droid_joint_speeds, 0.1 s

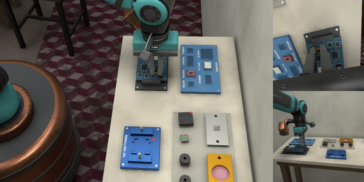R joints -14 5 106 0 69 -101, 667 150 54, 0 0 -100, -91 -42 0, 10. Camera 990 -457 799, -34 54 -77, 87 49 -5

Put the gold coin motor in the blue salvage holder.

[-0.01, 0.30, -0.37, 0.00, 0.07, 0.02, 1.00]
